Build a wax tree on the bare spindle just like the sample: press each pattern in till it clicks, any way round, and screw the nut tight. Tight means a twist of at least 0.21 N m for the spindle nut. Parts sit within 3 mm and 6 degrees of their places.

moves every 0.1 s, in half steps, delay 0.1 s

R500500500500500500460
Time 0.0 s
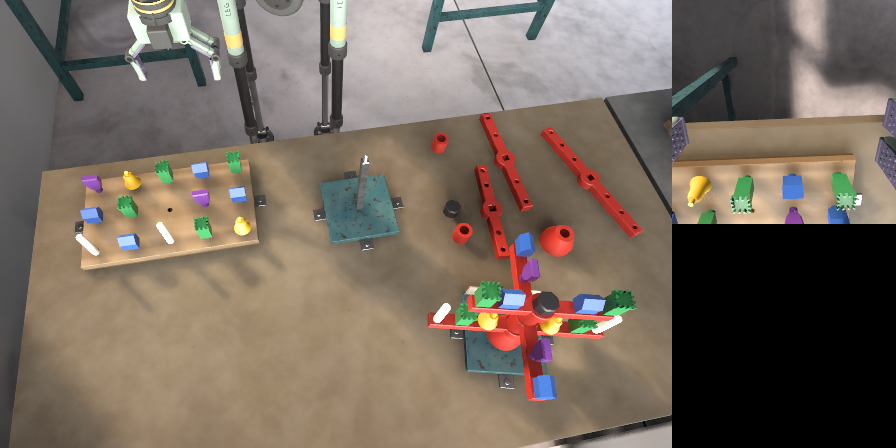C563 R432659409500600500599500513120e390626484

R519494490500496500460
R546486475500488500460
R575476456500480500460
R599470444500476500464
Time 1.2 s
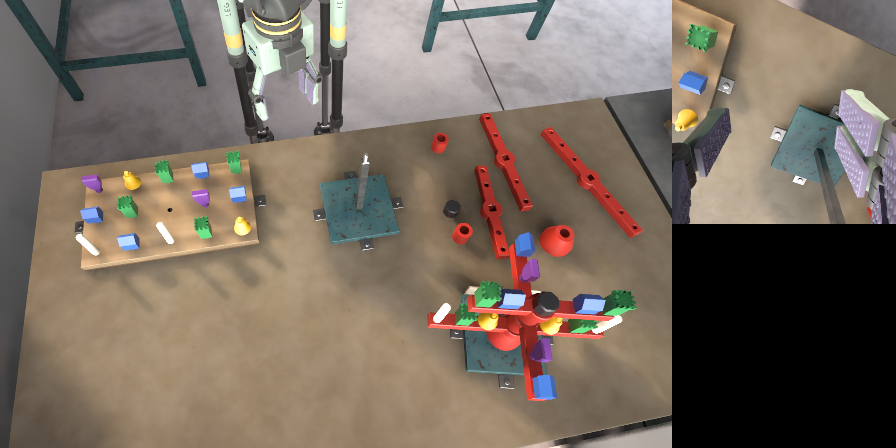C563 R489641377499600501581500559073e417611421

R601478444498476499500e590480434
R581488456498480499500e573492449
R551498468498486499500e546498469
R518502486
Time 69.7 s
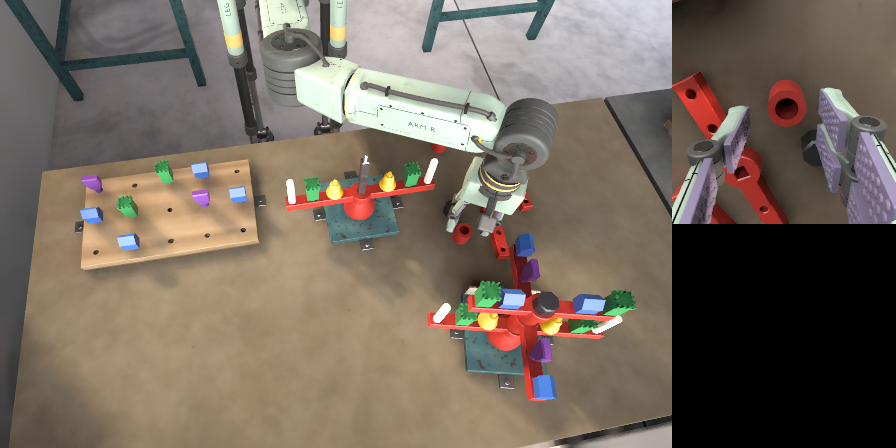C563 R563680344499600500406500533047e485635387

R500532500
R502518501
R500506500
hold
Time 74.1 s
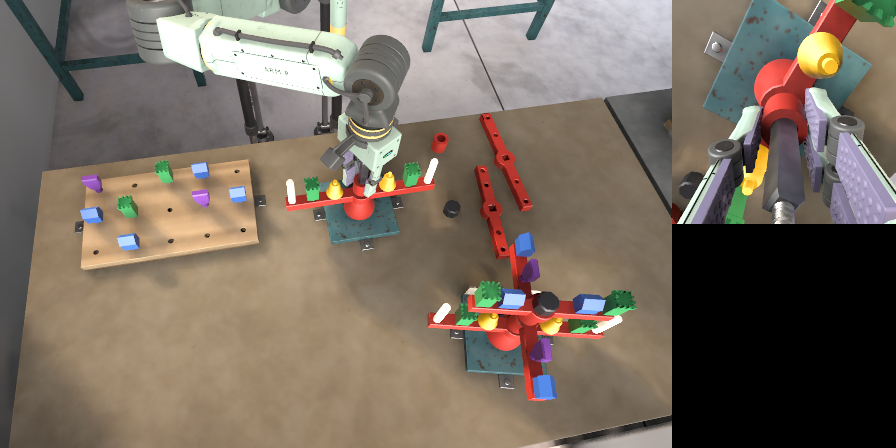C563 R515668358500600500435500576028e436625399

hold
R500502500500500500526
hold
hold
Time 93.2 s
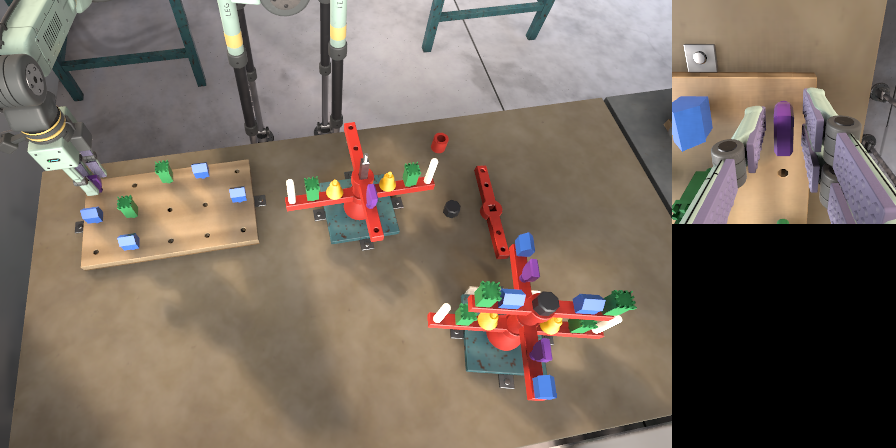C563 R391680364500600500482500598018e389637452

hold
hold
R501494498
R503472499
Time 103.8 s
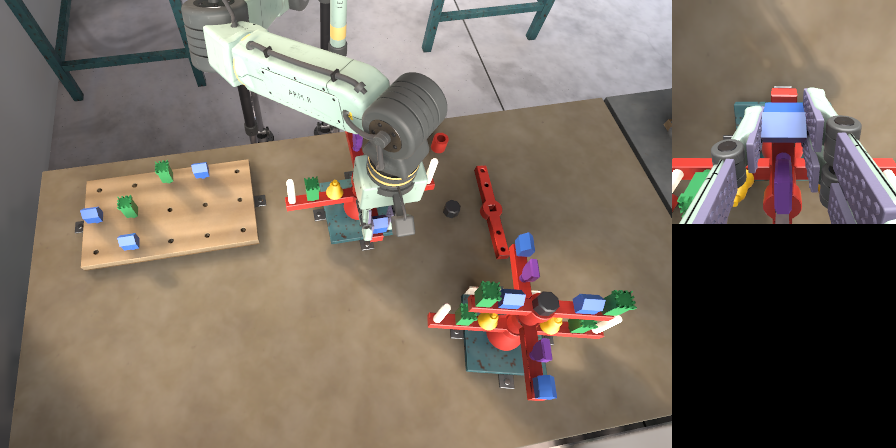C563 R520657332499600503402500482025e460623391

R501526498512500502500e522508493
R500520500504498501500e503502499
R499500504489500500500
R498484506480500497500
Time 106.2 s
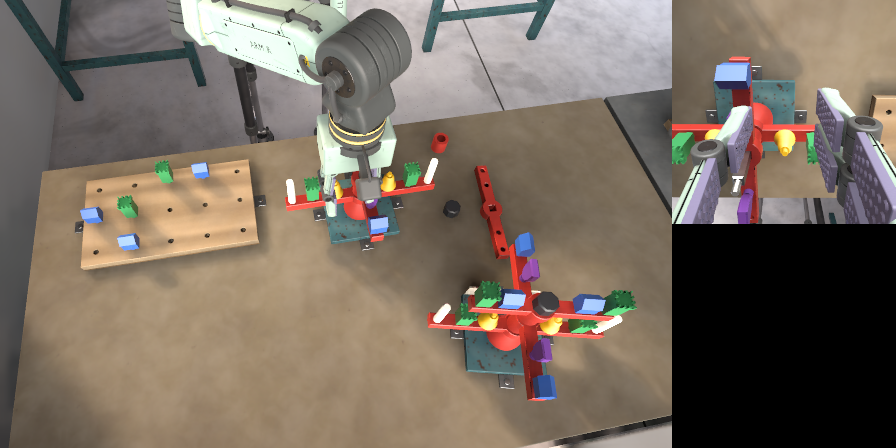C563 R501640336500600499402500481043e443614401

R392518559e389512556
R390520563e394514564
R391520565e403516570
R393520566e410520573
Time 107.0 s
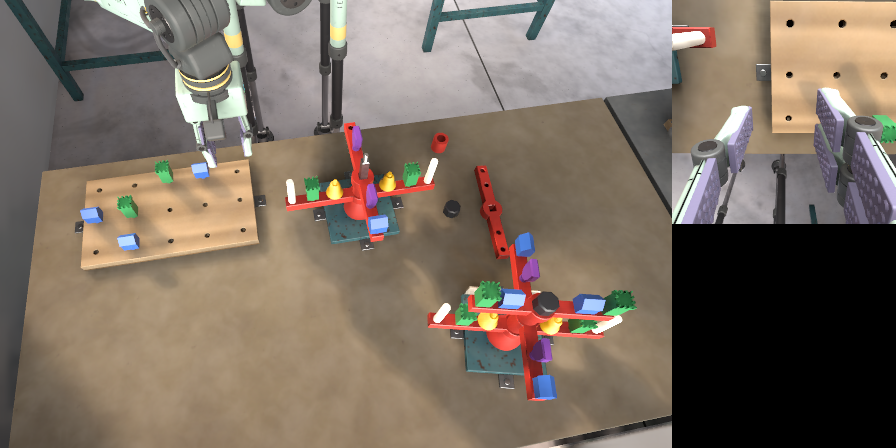C563 R455650363500600499402500482043e402623433

R421582549e449532583
R443596536e463526569
R469596520e474536539
R486588508e483540515
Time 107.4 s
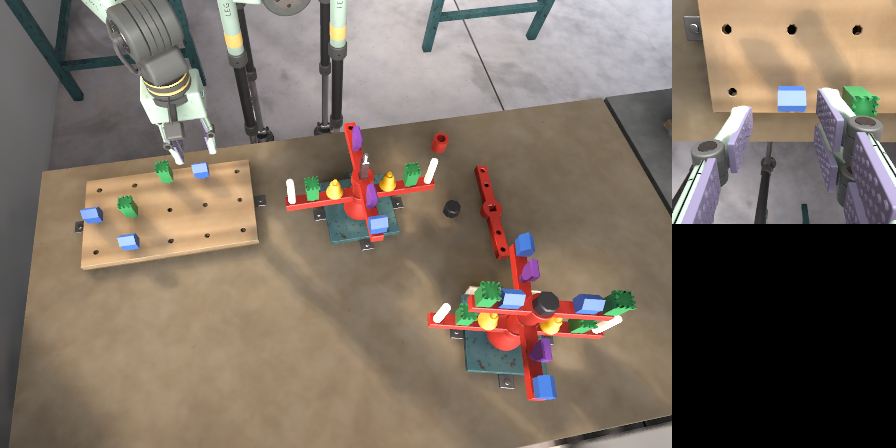C563 R440668373500600499402500482043e393631447

R497570503502500501500e490532505
R499546502
R500518500
hold
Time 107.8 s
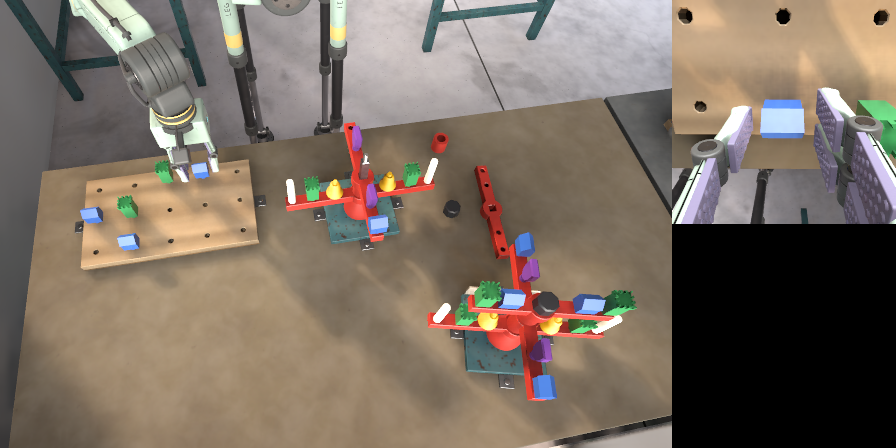C563 R439681373500600500402500482043e391636448

hold
R500500500500500500460
R500500500500500500460
R500500500500500500460
R500500500500500500461
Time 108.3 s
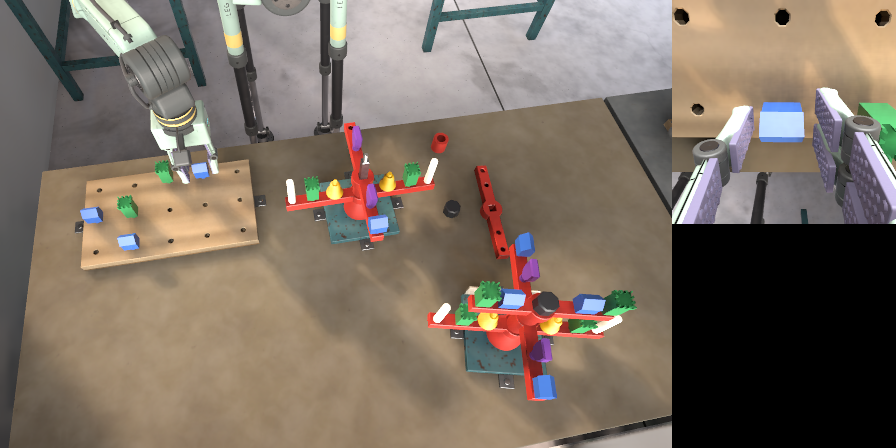C563 R439681373500600500402500482035e391636448

hold
hold
hold
hold
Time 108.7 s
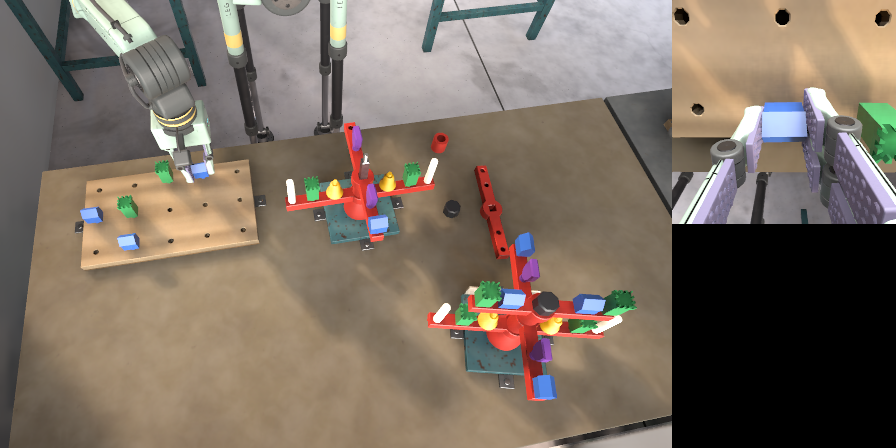C563 R439681373500600500402500481026e391636448

R500496500
R502476501
R510452502
R539430504e517458483
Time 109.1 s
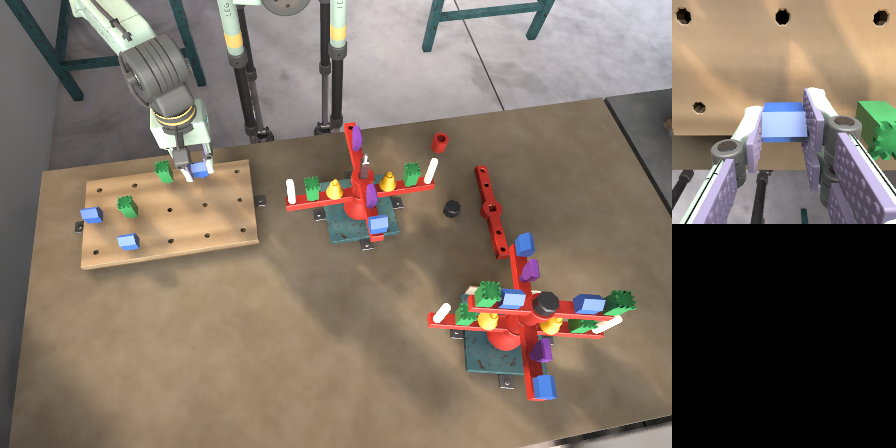C563 R440678373500600500402500482025e392634447

R572422508e529442470
R599430515e535444458
R611448517e539452453
R620458516e546454447
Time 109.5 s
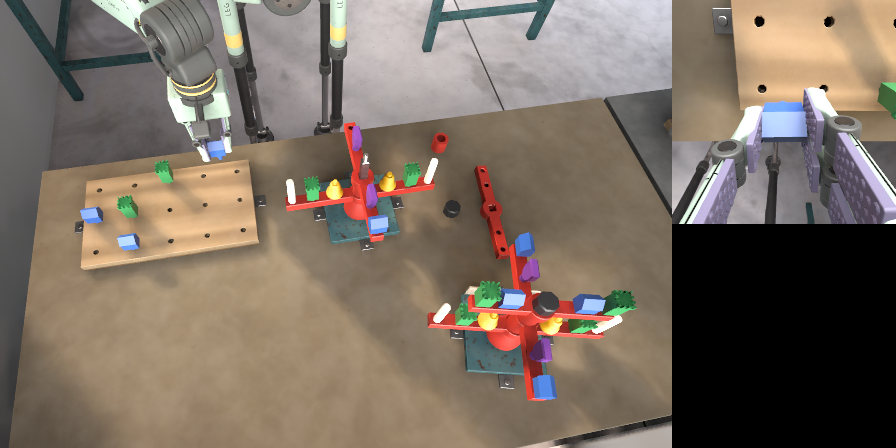C563 R456663376499600500402499482025e399622439

R624464518e551454445
R626466518e559456441
R626468518e560482427
R624470518
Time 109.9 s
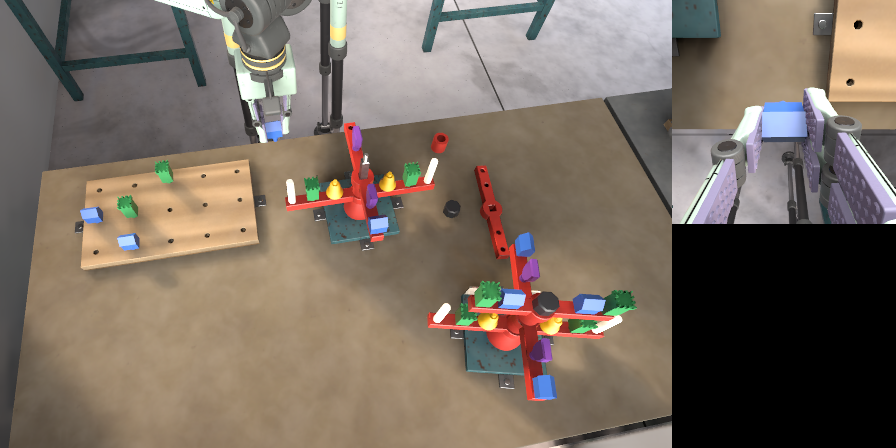C563 R483655379499600500402499482025e412614425

R620474516e574500419
R599484515
R581494512
R545500505
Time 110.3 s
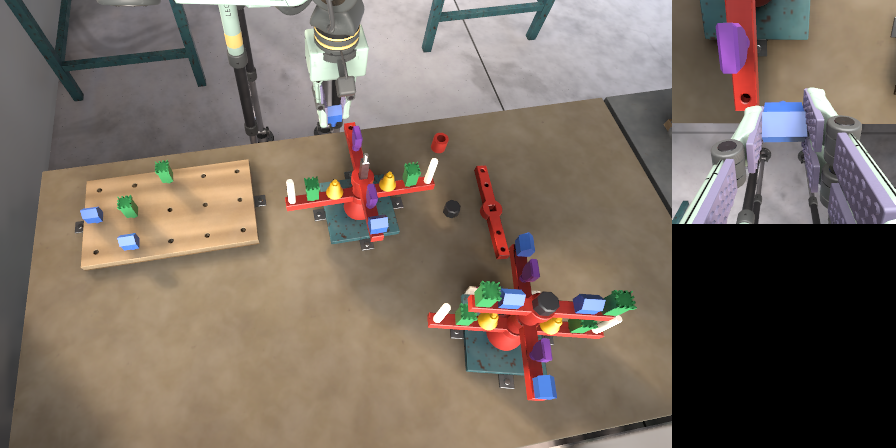C563 R506650383499600500402499481025e426613412

R515500501
hold
hold
R500514500
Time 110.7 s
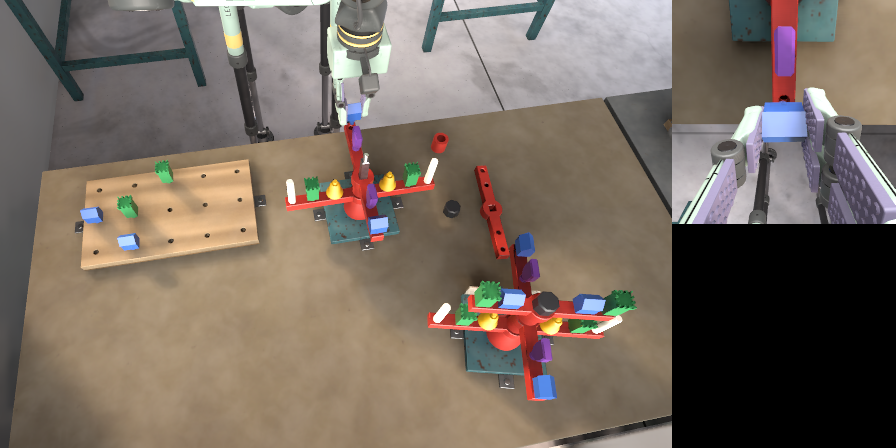C563 R510650383500600500402500482025e427612411

R500528500497500501500
R499534502496500500500e491506501
R499534502492500499500e486510503
R499532504486500497500e484524498
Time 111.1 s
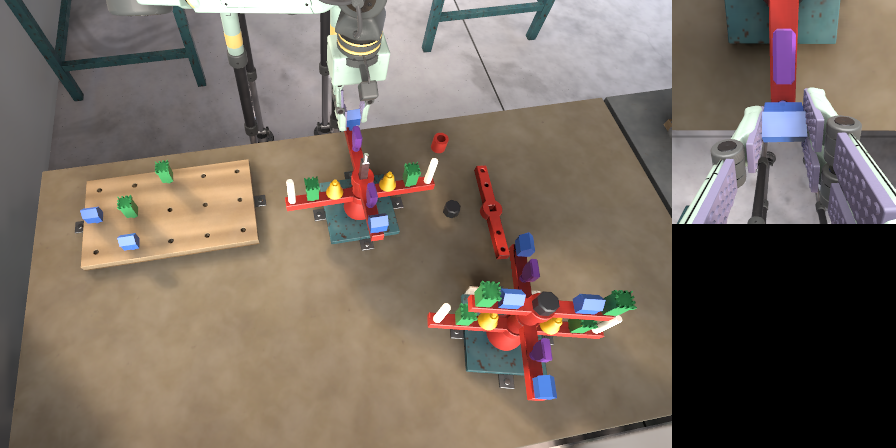C563 R510656384499600498402499482025e426614411

R499530504484500496500e481538493
R499524502490500498500e488530491
R501516498500500500500
R500498496514500503500
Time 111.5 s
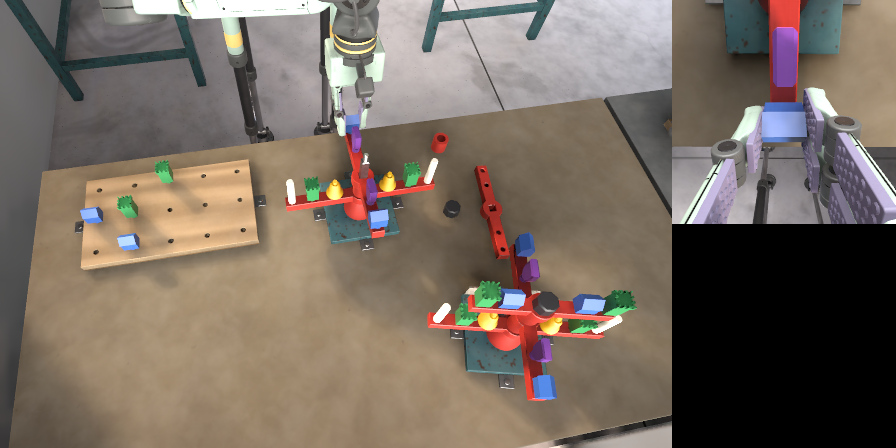C563 R510659384501599488402499481025e423619410

R500484494522500504500
R500486494518500505500
R501494498
R500498500
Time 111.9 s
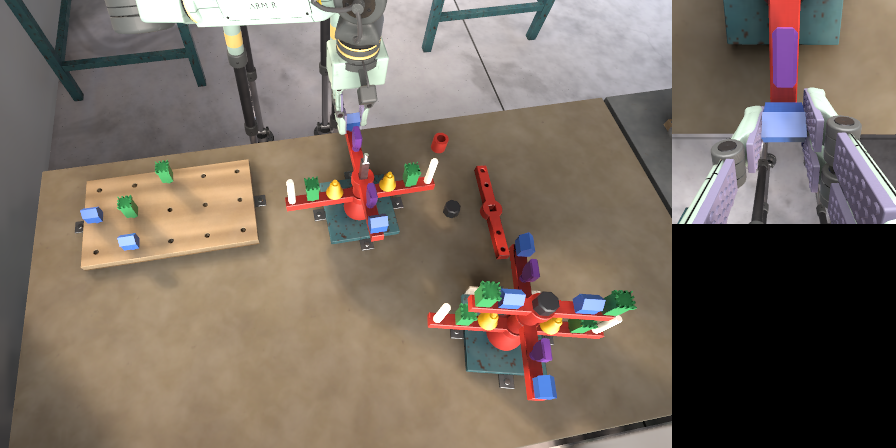C563 R510656383499600500402499481025e427619407

hold
R500500500500500500521
hold
hold
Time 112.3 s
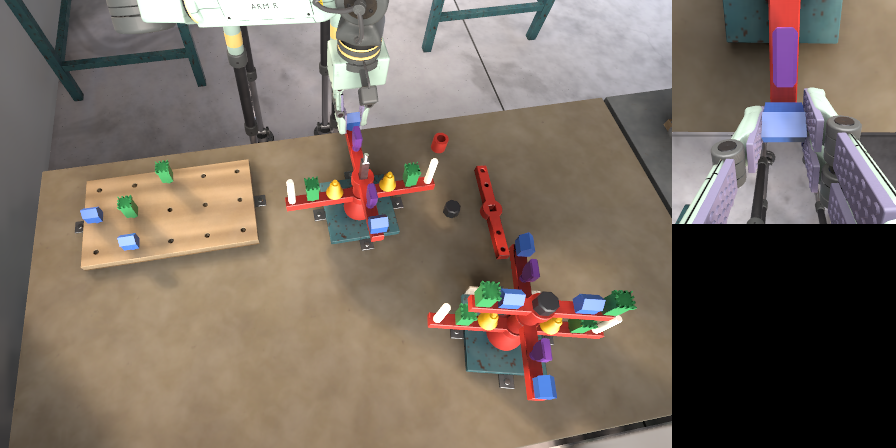C563 R510656384499600500402499481029e427619407

hold
hold
hold
R500496500
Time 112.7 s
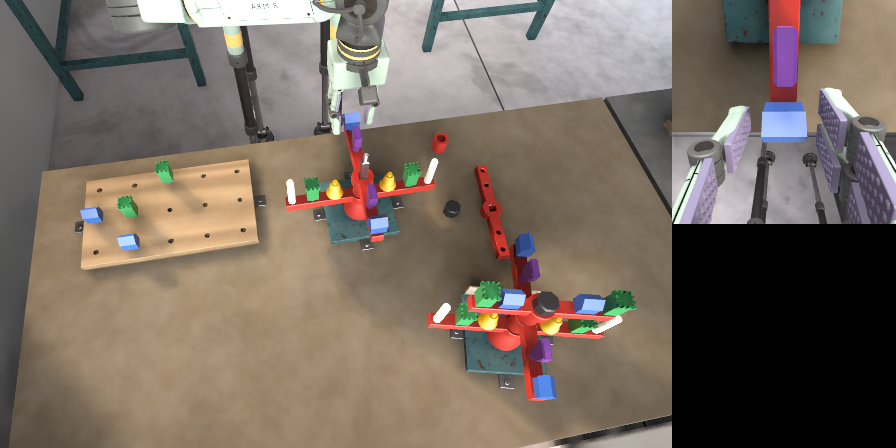C563 R510656384499600499402499481046e427619407

R500474500e504484506
R503448499e512472509
R516428504e526464504
R537430510e542460497
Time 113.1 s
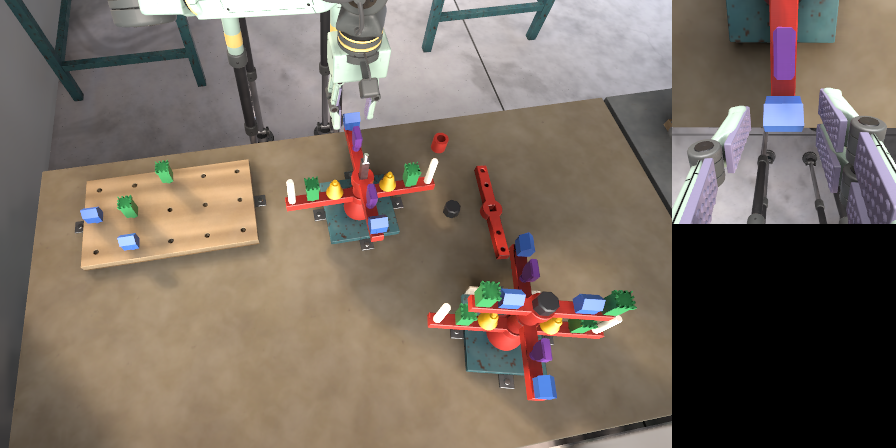C563 R511648383499600499402499481046e430614408

R568462518e559466486
R596500524e576494463
R606538526e580520447
R602564524501500498500e576524454
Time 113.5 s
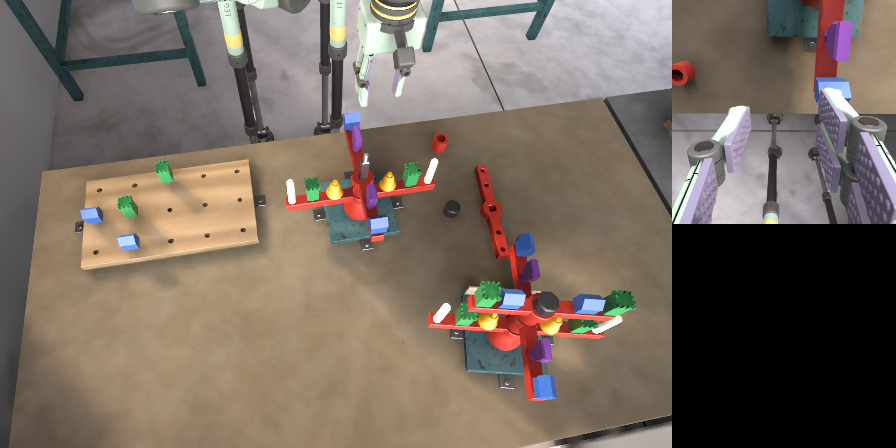C563 R527643388499600499402498481046e445611401

R596580524e567522464
R588592523e563526469
R580598520e560542465
R575598518e561566459
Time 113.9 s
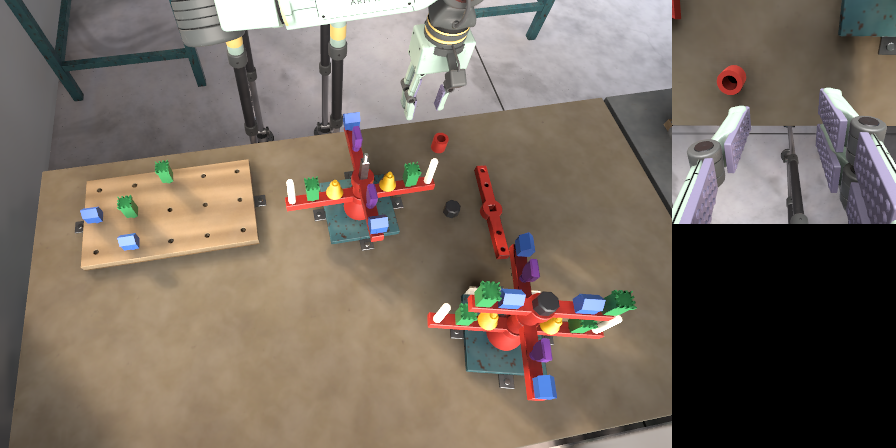C563 R546660393498600500402498481046e460617394

R559588514
R541572511
R521540506
hold
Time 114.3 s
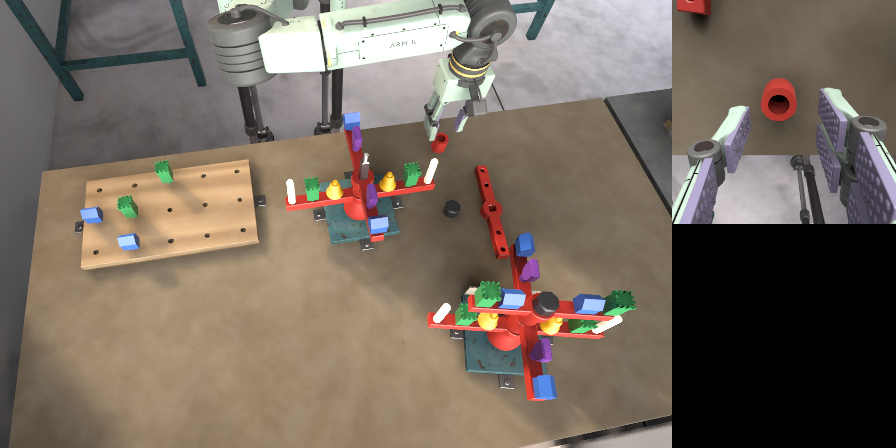C563 R558677395499600500402499481046e469627389

R500502500
R498502499501500498500
hold
R498502499
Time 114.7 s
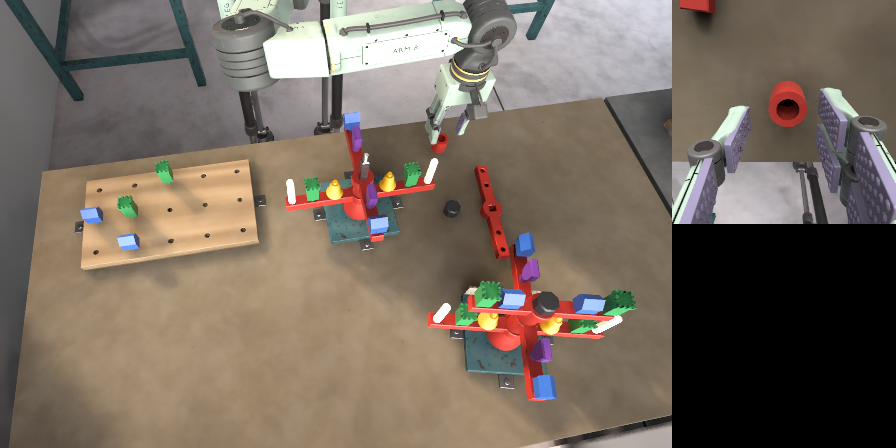C563 R558678395500600500402500481046e469627389

R497516501
R496534500e491512496
R496540500e493512497
R498532499
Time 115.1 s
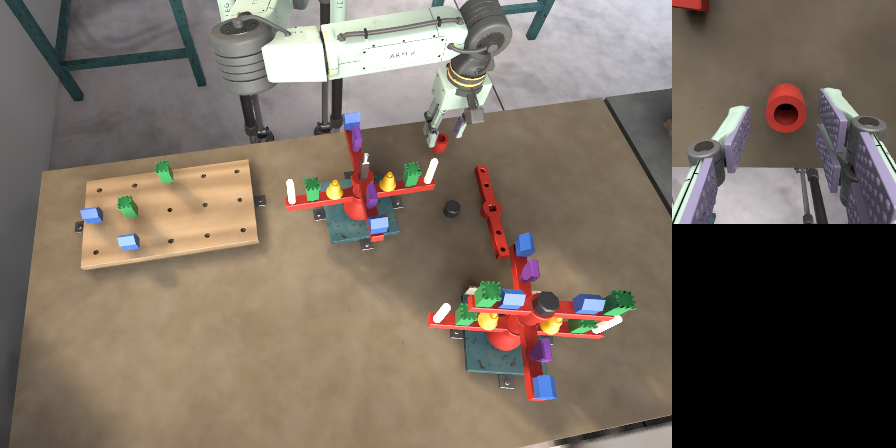C563 R557683395500600500402500481046e467629388

R500518500
hold
hold
hold
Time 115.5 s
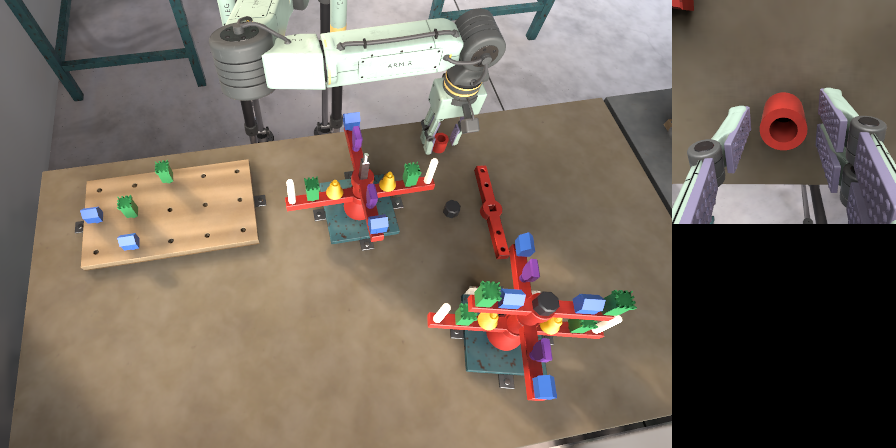C563 R557686396500600500402500481046e467630388

R500500500500500500460
R500500500500500500460
R500500500500500500460
R500500500500500500460
R500500500500500500464
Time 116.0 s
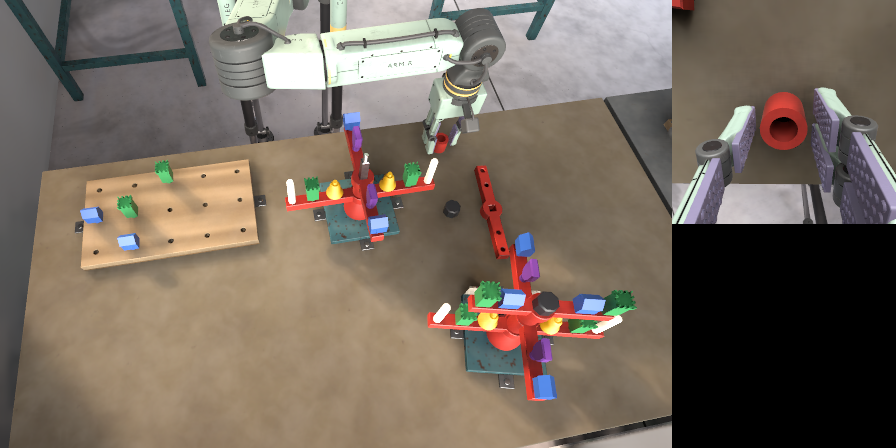C563 R557686396500600500402500481031e467630388

hold
hold
hold
R497486497
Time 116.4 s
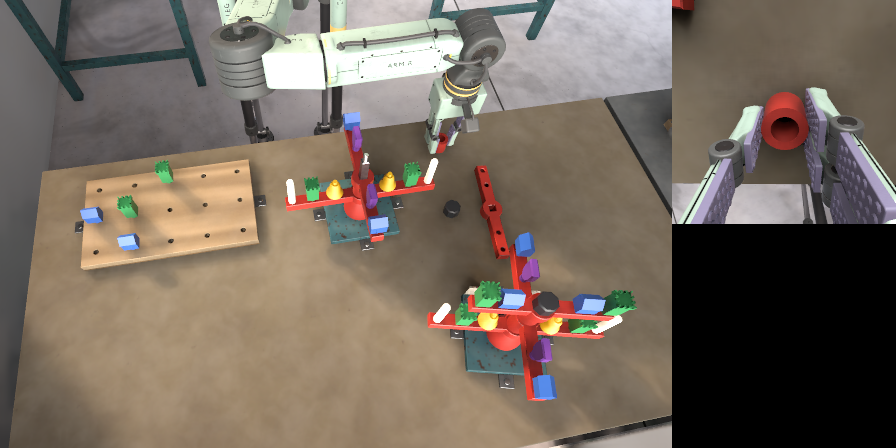C563 R557686396500600500402500481028e467630388

R492464493
R479436481e481472510
R464412467e466464515
R450402457e461464519
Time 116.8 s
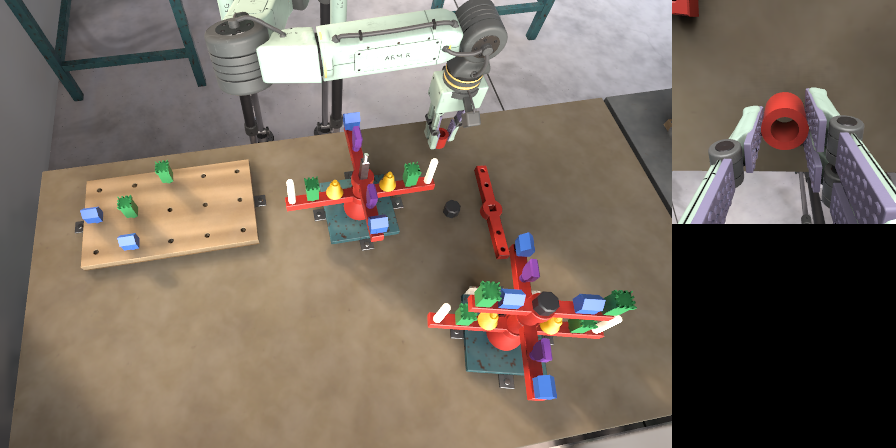C563 R554676393500600500402500481028e463625390

R442398450e460466521
R437402446e462468522
R433406440e464470521
R430416437e467476519
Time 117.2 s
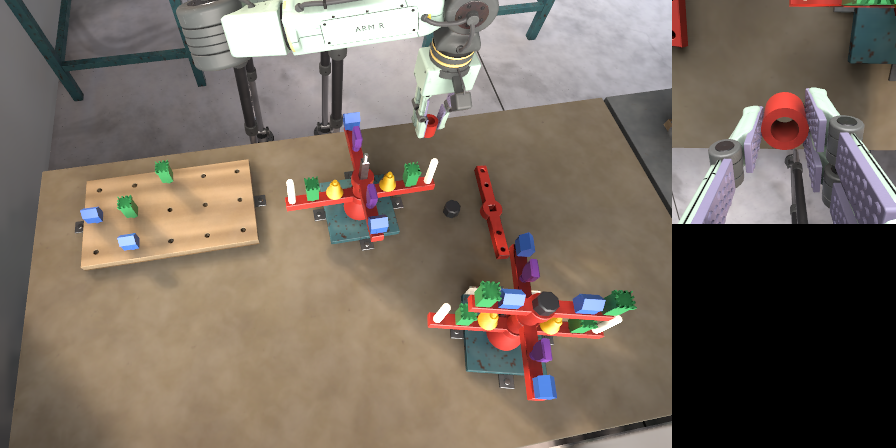C563 R541654382501600500402501481028e455619394

R427426433e469482518
R418436428e469486518
R414450424e470490516
R424476435e472500511
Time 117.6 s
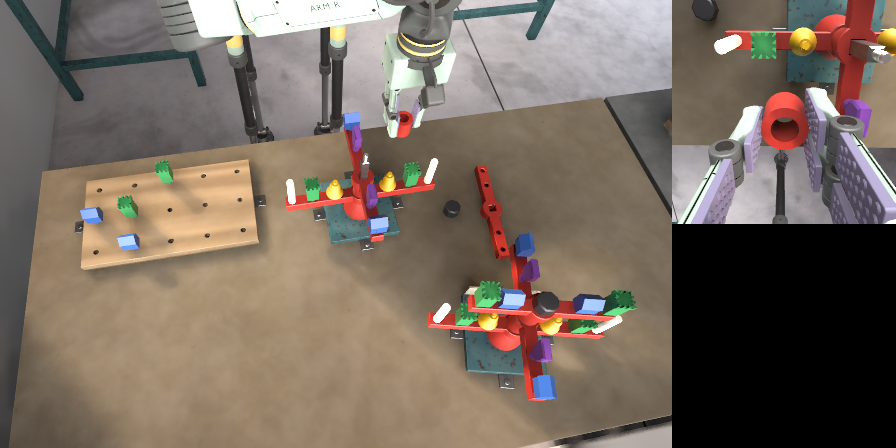C563 R525639367501600501402501481028e448616398

R445504453e478510502
R468516471e483512500
R488512487e491506501
hold
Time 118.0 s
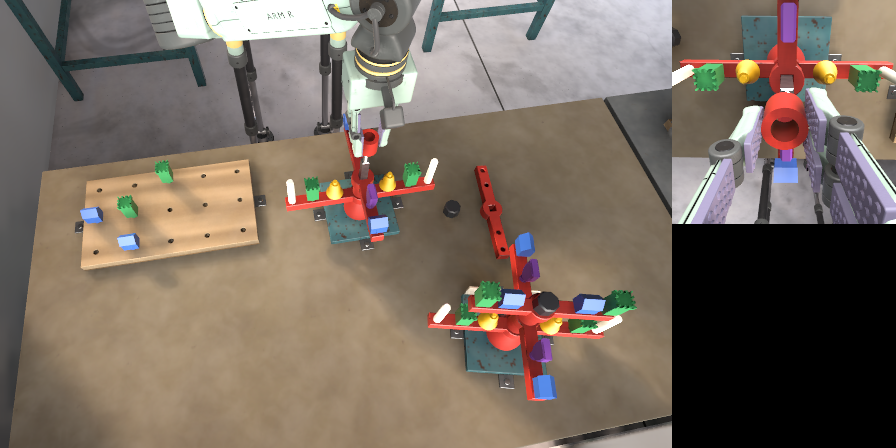C563 R515639358500600500402500481028e444617399

hold
R502514501
R502528501
R500536500
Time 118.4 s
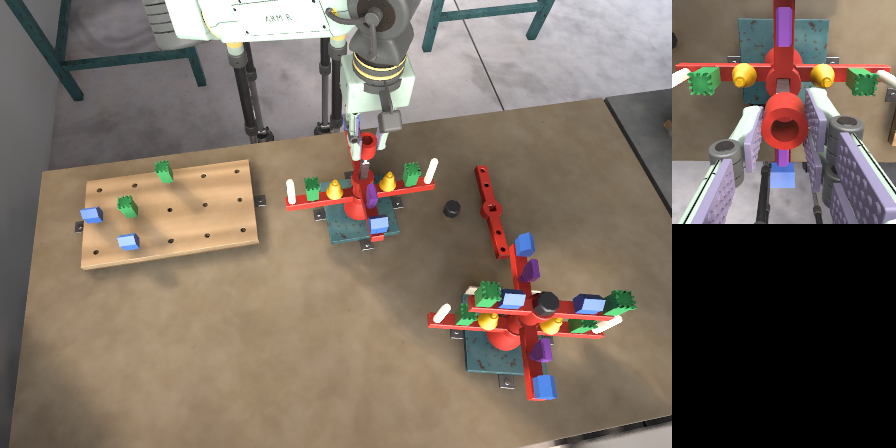C563 R515641358500600500402500481028e444619398

R500538500
R500548500e486520497
R500558500e484524496
R500550500e487526495
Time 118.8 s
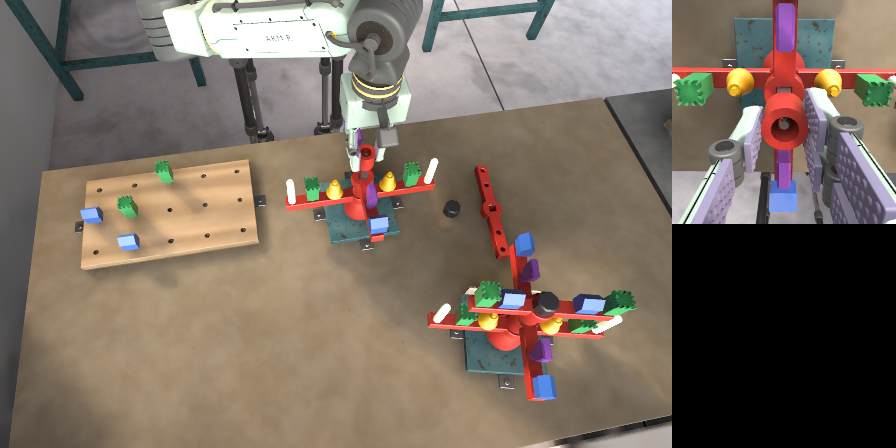C563 R515650358500600500402500481028e441624397

R500532500e493516497
R500516500
R500506500500500500500
hold
